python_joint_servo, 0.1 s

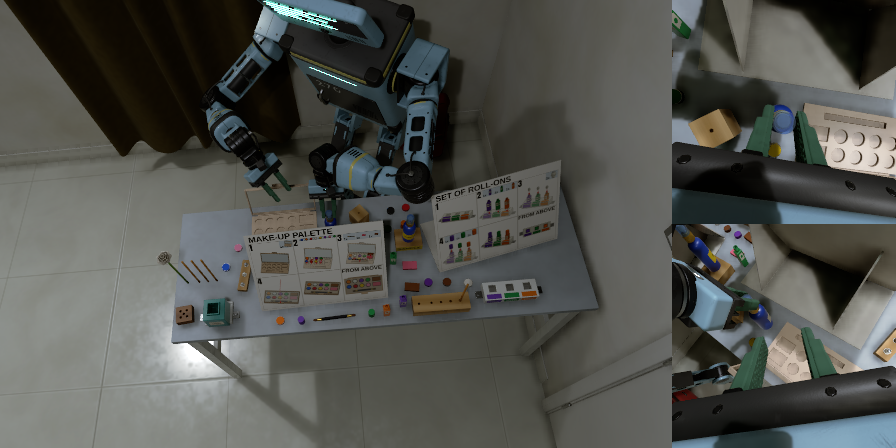R joints 78 26 -53 105 -104 74 -16, 492 0 237, 11 67 -74, 98 -17 0, 40. L joints 106 29 -104 121 -125 95 127, 445 137 141, 40 24 -88, 52 -85 0, 24. Torso joints 450. Base. Camera 1063 657 1605, -36 -29 -89, -51 86 -7
right.servo_j([1.362, 0.460, -0.925, 1.833, -1.812, 1.297, -0.276])
right.gripper.move(0.040)
left.servo_j([1.854, 0.505, -1.808, 2.107, -2.177, 1.658, 2.208])
left.gripper.move(0.024)
torso.move(0.450)
base.move(0.000, 0.000, 0.000)

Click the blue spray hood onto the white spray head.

right.servo_j([1.366, 0.458, -0.924, 1.827, -1.810, 1.299, -0.279])
left.servo_j([1.837, 0.507, -1.822, 2.093, -2.195, 1.636, 2.204])
left.gripper.move(0.000)
torso.move(0.449)
